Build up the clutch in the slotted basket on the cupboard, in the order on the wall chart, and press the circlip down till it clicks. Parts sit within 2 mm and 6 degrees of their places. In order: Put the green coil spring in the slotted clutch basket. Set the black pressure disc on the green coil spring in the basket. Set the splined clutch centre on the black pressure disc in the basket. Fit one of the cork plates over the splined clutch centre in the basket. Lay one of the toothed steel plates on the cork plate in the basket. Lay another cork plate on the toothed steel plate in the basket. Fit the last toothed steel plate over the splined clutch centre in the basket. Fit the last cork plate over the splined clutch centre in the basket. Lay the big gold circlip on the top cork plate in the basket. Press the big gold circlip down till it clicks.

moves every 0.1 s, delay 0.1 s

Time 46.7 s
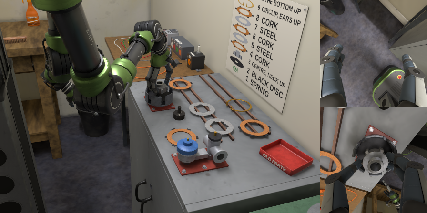C530 R500629519499600499435499424051t500466645i512534647m488534647e460587426 L409687574521588542584506446126t500575645i512426647m488426647e419593495

R500511499
R500508499
R500506499
hold
hold
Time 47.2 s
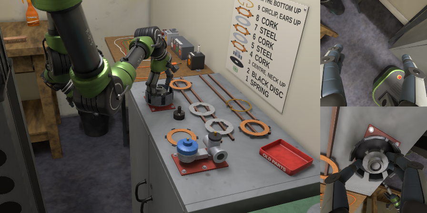C530 R500633519499600499435498424051t500466645i512534647m488534647e460587425 L409687574521588542584506446126t500575645i512426647m488426647e419593495

hold
R499500499t500520495i500483496m500483496
Rt500507499i500494499m500494499
Rt500499500i500501500m500501500
R499499498t500498500i500502500m500502500
Rt500497500i500503500m500503500
Rt500498500m500502500
hold
Rt500498500i500503500m500502500
hold
Rm500503500
R499499499t500497500i500504500
R499495499
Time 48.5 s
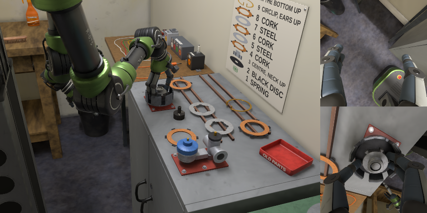C530 R500633519499600498435498424056t500464645i512536647m488537647e460587425 L409687574521588542584506446126t500575645i512426647m488426647e419593495

R499491499501500500500i500505500m500503500
R499485499
R499483499i500500499m500499500
R500486499i500498500
hold
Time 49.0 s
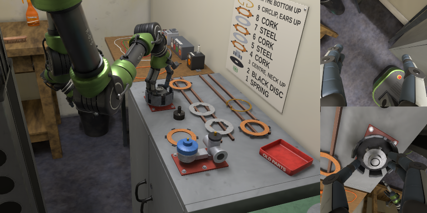C530 R500628519499600499435499424060t500461645i512539647m488539647e460587426 L409687574521588542584506446126t500575645i512426647m488426647e419593495

hold
Rt500500501
hold
R499497498t500504501i500496500m500496500
R500488496500501500500t500512500i500488500m500488500
R502476492500502500500t500512500i500488500m500488500
R509467479500504500500t500513500i500487500m500488500
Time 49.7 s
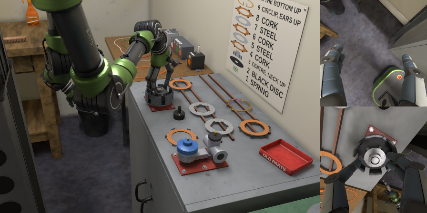C530 R500626518499600499434499424048t500467646i512532647m488532647e461587426 L409687574521588542584506446126t500575645i512426647m488426647e419593495

R515465465500506500500t500512500i500488500m500488500
R521473452499508500500t500507498i500494498m500495498
R525482445499509501500t500503500i500497500m500497500
R527492441499509501500t500504499i500496499m500497499
R527498440499509501500t500512496i500490497m500490498
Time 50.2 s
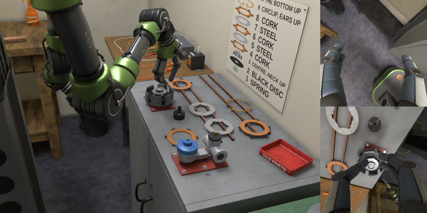C530 R508614502498600499427498432024t500480645i512520646m488521646e461590417 L409687574521588542584506446126t500575645i512426647m488426647e419593495

R527504440499509500500t500501500i500499500m500499500
R527509441499510500500t500508497i500493498m500493498
R526516442499510500500t500494503i500503502m500502502
R524522446499509500500t500496502m500501501
R521533452499508500500
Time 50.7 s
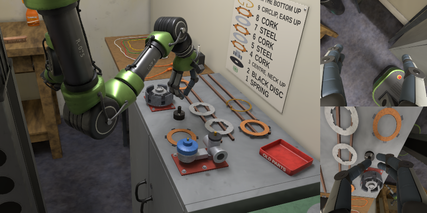C530 R521618477497600499418497443012t500486644i512514646m488516646e457592404 L409687574521588542584506446126t500575645i512426647m488426647e418593495

R517540462499507500500
R511542475500506500500i500501500
R505536486
R501523494500502499500
hold
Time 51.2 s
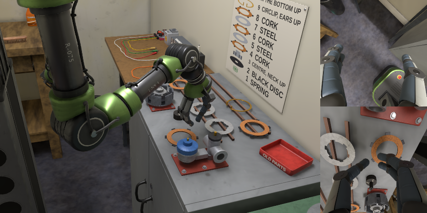C530 R527634465496600499413496450018t500482646i512517647m488517646e453593398 L409687574521588542584506446126t500575645i512426647m488426647e418593495

hold
hold
R498502499
R497505500
R496510500
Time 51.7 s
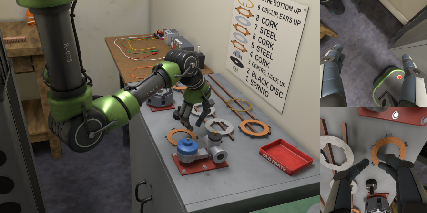C530 R527636465497600498413497451018t500482646i512517647m488517646e452593398 L409687574521588542584506446126t500575645i512426647m488426647e419593495

R497512500500501500500
R497513499
R499511500
R499509500
R499506500
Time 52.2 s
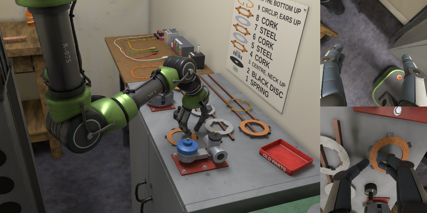C530 R526641465497600498413496451018t500482646i512517647m488517646e451593397 L409687574521588542584506446126t500575645i512426647m488426647e419593495

R499503499
hold
hold
Rt500504500i500496500m500496500
Rt500505500i500495500
Rt500505500m500496500
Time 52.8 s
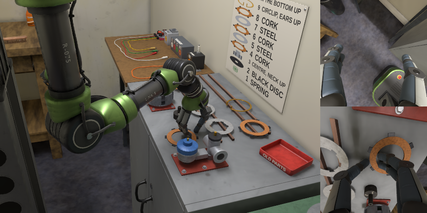C530 R526642465497600498413497451014t500484646i512515647m488515646e451593397 L409687574521588542584506446126t500575645i512426647m488426647e419593495

Rt500505500i500495500m500495500
Rt500503499i500498499m500498499
Rt500507497i500495498m500495498
Rt500507497i500495498m500496498
Ri500495499m500495499
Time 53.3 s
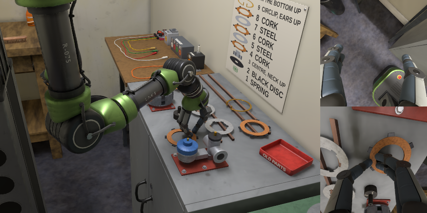C530 R526642465497600498413496451003t500491644i512510646m488511645e451593397 L409687574521588542584506446126t500575645i512426647m488426647e419593495

Rt500505498i500495498
Rt500506498i500494498m500495499
Rm500494498
Rt500508497i500493497
Ri500492497m500493497
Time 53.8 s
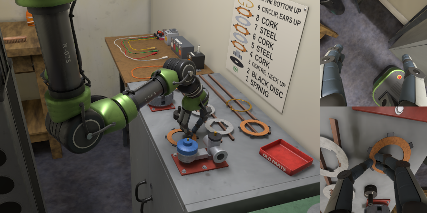C530 R526642465497600498413496451002t500491644i512510646m488510646e451593397 L409687574521588542584506446126t500575645i512426647m488426647e419593495

Rt500509496
R500498499t500508496i500493497
R500488499t500507497m500494497
R500475500
R500458501500499500500
R500447503500498500500m500494498
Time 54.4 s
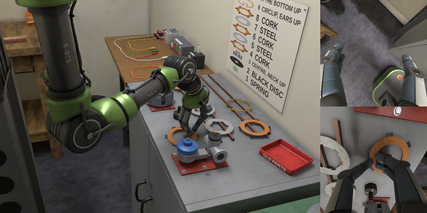C530 R526637465497600498413497451002t500491644i512510646m488510646e452593398 L409687574521588542584506446126t500575645i512426647m488426647e419593495

R501440508500497500500
R502439514500497500500
R505442523500496501500
R507448532500496501500
R509457542500495500500i500494498
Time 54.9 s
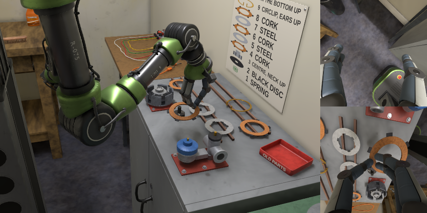C530 R528612471497600499415497447002t500491644i512510646m488510646e461591408 L409687574521588542584506446126t500575645i512426647m488426647e419593495

R510466550500495500500t500506498m500495498
R512476555500495500500
R513484558500495500500
R513492559500495500500t500505498i500495498
R513497560501495500500t500504498m500496498
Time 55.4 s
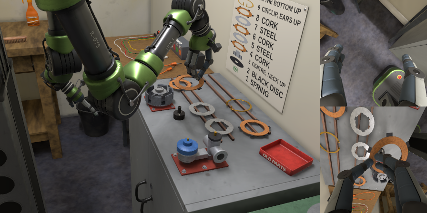C530 R532600494497600497419496441002t500491644i512510646m488510646e474584427 L409687574521588542584506446126t500575645i512426647m488426647e419593495

R513504560501495500500i500496498m500497498
R513509559501495500500t500503499m500497499
R512517557501495500500
R512525554501496499500t500504498i500495498m500496498
R510535547501496499500t500496502i500502501m500501501
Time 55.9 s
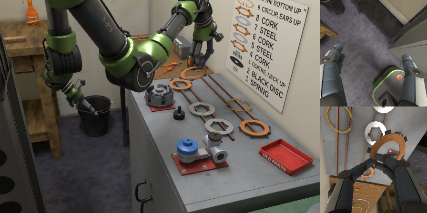C530 R537604520496600497424495435000t500493644i512507645m488508645e481573443 L409687574521588542584506446126t500575645i512426647m488426647e419593495

R509544540501496499500i500503502
R505542527
R503528513
R500512502501499499500
hold
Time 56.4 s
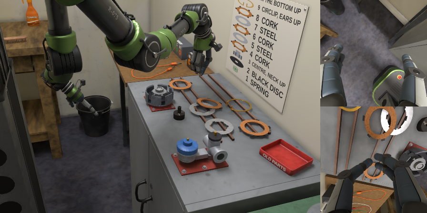C530 R540619534497600497427496432004t500489646i512510647m488509646e483568450 L409687574521588542584506446126t500575645i512426647m488426647e419593495

R499500497
R500500498501500500500
R500500499
hold
R501498497t500495500i500506500m500506500
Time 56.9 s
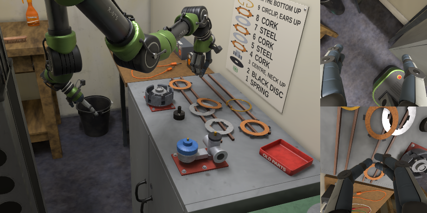C530 R540619534497600498427496432004t500489646i512510647m488509646e483568449 L409687574521588542584506446126t500575645i512426647m488426647e419593495

R508495490t500493500i500508500m500508500
R516495481500501500500
R528501470500503500500t500496500
R533512465500504500500
R533527466500504500500
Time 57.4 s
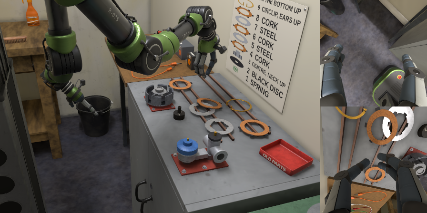C530 R546619528497600498426497433018t500482646i512517647m488517646e486569445 L409687574521588542584506446126t500575645i512426647m488426647e419593495

R525536473500504500500
R515537483
R507531491500502499500
R502518496
R500508498
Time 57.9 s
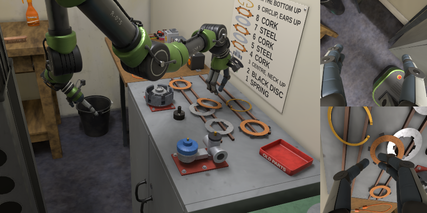C530 R555634519497600498423496437019t500481646i512518647m488517646e489570443 L409687574521588542584506446126t500575645i512426647m488426647e419593495

R499501499
hold
hold
R499502499
R499506500
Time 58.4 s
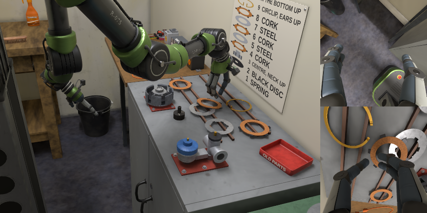C530 R555634519498600498423497437019t500481646i512518647m488517646e489570443 L409687574521588542584506446126t500575645i512426647m488426647e419593495

R499510500
R499513500
R499514499
R500512499
R500509499
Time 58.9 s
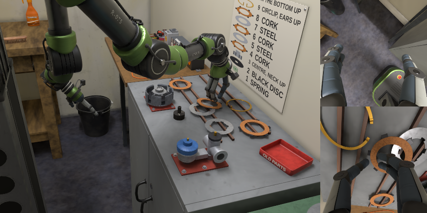C530 R555640520497600498423497437019t500481646i512518647m488517646e489569443 L409687574521588542584506446126t500575645i512426647m488426647e419593495

R500507499
hold
hold
hold
Rt500505500i500496500m500496500
Ri500495500m500495500
